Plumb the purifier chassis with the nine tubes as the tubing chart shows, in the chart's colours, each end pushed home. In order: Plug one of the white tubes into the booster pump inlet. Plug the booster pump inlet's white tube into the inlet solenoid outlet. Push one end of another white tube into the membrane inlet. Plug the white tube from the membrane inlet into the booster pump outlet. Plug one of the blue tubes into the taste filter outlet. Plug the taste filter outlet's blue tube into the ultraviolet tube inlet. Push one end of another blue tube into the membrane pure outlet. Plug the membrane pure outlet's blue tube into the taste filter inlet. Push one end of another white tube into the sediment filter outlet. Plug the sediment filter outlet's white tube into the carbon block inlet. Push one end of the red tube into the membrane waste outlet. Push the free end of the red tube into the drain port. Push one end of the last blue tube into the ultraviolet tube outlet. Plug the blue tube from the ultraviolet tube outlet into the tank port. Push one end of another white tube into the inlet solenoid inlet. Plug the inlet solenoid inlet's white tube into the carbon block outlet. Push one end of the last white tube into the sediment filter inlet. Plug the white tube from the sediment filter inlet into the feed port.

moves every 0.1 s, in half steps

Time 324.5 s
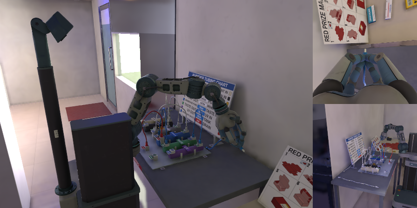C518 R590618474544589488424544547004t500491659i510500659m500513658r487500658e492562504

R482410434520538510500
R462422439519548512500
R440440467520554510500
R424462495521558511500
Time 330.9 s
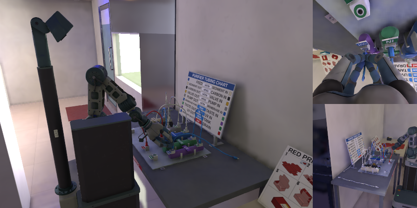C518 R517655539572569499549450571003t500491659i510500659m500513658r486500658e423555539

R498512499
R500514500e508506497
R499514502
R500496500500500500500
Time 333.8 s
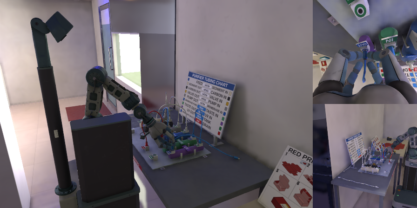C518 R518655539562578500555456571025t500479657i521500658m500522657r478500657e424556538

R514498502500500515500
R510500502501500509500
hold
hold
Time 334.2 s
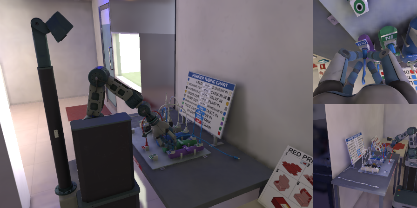C518 R520655539558582500558459571024t500479657i521500658m500522657r478500657e426556538

hold
hold
R498500499499500497500t500505500i495500500m500496500r505500500
R498500499500500496500
R497500501500500496500t500505500i495500500m500496500r505500500
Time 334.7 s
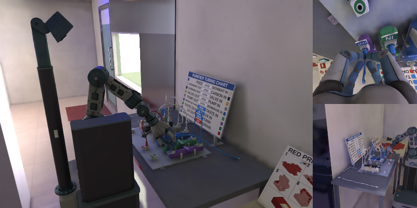C518 R520655539560580500557458571018t500483658i518500658m500519657r482500657e426556538

Rt500505500i494500500m500495500r505500500
Rt500503500i494500500r505500500
Rt500500499i499500499m500495500r505500500
Rt500499499i500500499m500495500r505500500
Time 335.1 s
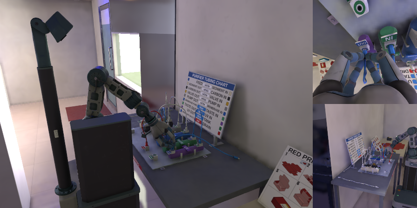C518 R519655539560580500557458571013t500484658i516500658m500516658r485500658e425556538

Rm500494500r506500500
Rm500494499r507500499
Rt500501500i497500499m500496498r504500498
Rt500506498i490500496m500489495r511500494
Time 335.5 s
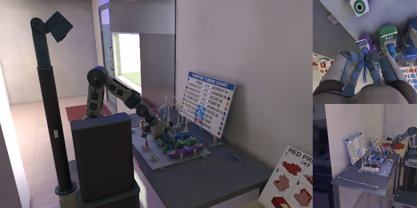C518 R520655539560580500556458571012t500484657i515500658m500515659r486500659e425556538

Rm500489494
hold
R500504500
R494504500r511500495
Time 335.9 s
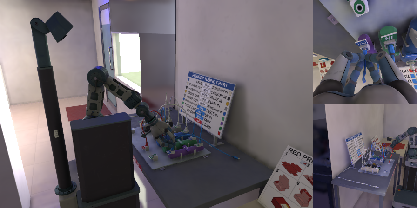C518 R519655539560580500556458571008t500487656i512500656m500514658r487500659e425556538

R489504500
hold
hold
R498504499
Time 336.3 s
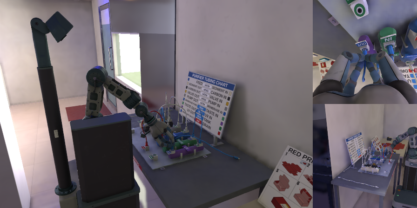C518 R518655539560580500556457571007t500488656i511500656m500514658r487500659e424556538

Rt500498501i503500501m500498499r503500498
Rt500502501
R498506499
R498512499t500504501r503500499
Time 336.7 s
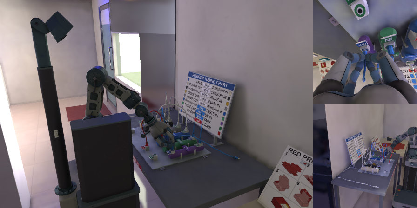C518 R518655539561580500556457571008t500488657i513500657m500515659r486500659e424556538

R498516499t500504498i492500497m500488495r512500495
R499520502
R499524502t500503498i491500497m500487495r513500495
R497526501
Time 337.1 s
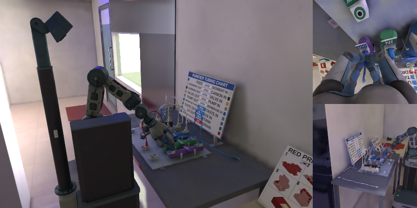C518 R518657539561579500556457571005t500490656i510500656m500514659r487500659e425556538

R500522500r512500494
Ri494500497
hold
hold
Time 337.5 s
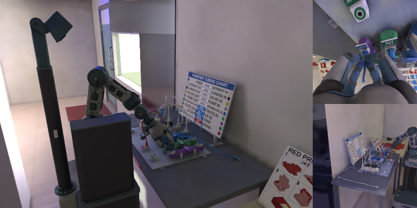C518 R518657539561579500556457571005t500490657i511500656m500514659r487500659e426556538

hold
R502500501499500502500t500502499i495500498m500490495r511500495
R502498501t500498499i500500499m500496496r504500496
R502500501501500503500t500492500i507500500m500503498r496500498
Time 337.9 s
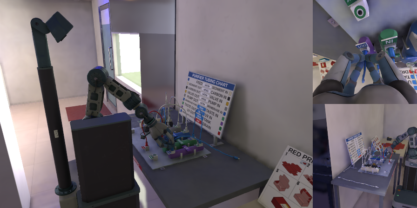C518 R518656539561579500556457571007t500488656i511500657m500515659r486500658e425556538

R498498499t500491501i509500501m500506499r493500499
R492490499i510500501m500506499r493500499
R481474499t500496501i506500501m500505499
R466446499i502500500r498500500
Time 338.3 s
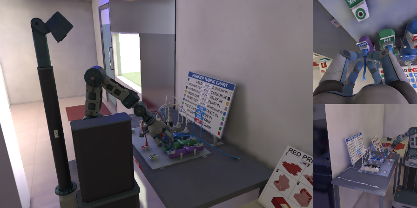C518 R516652539560580500556457571022t500480658i521500657m500521657r479500657e422556538

R454422501504506502500m500501500
R452406500516522502500m500499500
R467402497528538505500
R509416489538550507500
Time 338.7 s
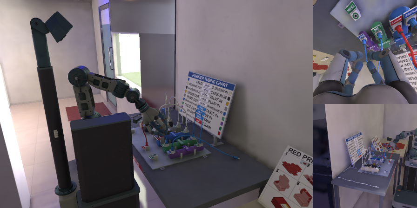C518 R507632538559581500569449551022t500479658i521500657m500521657r479500657e402555536

R551438482541556506500
R579464476543558507500
R586482475543560507500
R586492475543562507500
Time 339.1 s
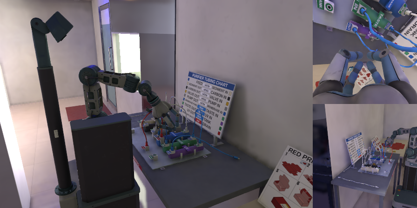C518 R523625533555584501584445499022t500479658i521500657m500520657r479500657e415555539

R585498476543562507500
R582502479543564505500
R580506483543564505500
R581510488541564506500
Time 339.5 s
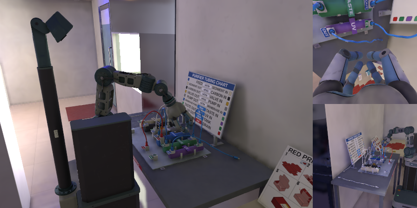C518 R541626529551586502572459445022t500479658i521500657m500520657r479500657e436556538

R582512490541566506500
R580516494541568506500
R579518498539566505500
R581524503538566507500
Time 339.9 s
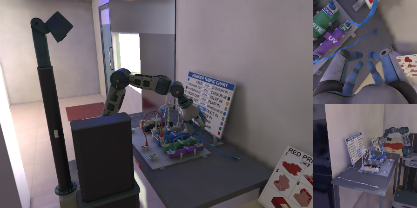C518 R559630528547588503536484408022t500479658i521500657m500520657r479500657e455559535

R581528509538566507500
R581532514536566506500
R579536517535566505500
R580546522532564507500
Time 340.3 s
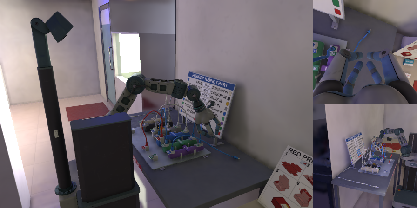C518 R576637531543590504487511401022t500479658i521500657m500520657r479500657e474565534

R579554524530560506500
R574564524528556505500
R568572524524550504500
R554574520516534502500
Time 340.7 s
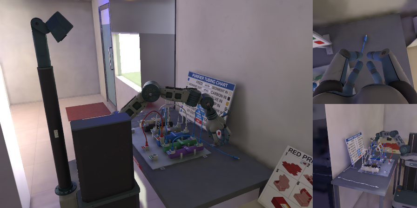C518 R591652536540592505450526418022t500479658i521500657m500520657r479500657e493576533

R540566514511520500500
R523546507
R509530504501502498500
R503514503
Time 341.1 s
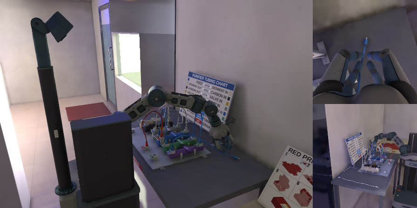C518 R596661537540592505445529422022t500479658i521500657m500520657r479500657e500582533

hold
hold
hold
R506502502
R514506503500502500500
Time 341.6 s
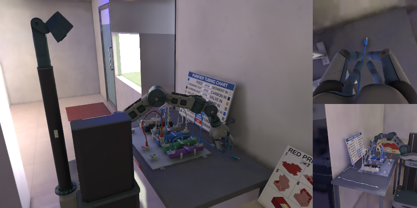C518 R596661538540591505445529422022t500479658i521500657m500520657r479500657e500583534

R527514502500508500500
R535520504500514500500
R542524504499520502500
R544528503500520500500
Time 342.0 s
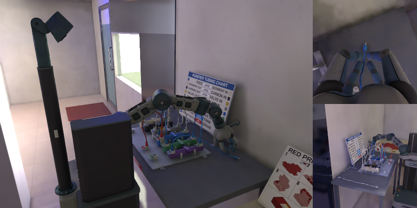C518 R603665538540592501437528427022t500479658i521500657m500520657r479500657e507589535

R539534501500514500500
R529536499500508500500
R517532500
R506528500
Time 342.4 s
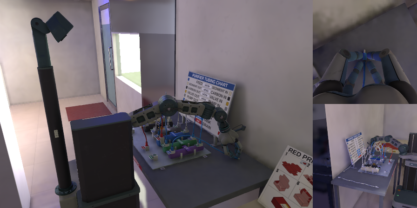C518 R610673538539592498432528432022t500479658i521500657m500520657r479500657e514597535

R500520500
R500512500
hold
hold
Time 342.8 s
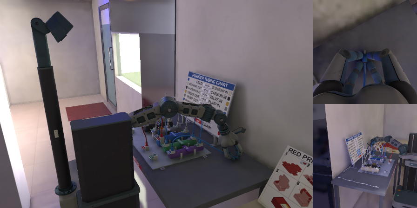C518 R610676538540592499432528432022t500479658i521500657m500520657r479500657e515598535

hold
Rt500506500i495500500m500496501r505500500
R498502499
Rt500506500i495500500m500496500r505500500
Rt500504500i495500500m500494500r505500500
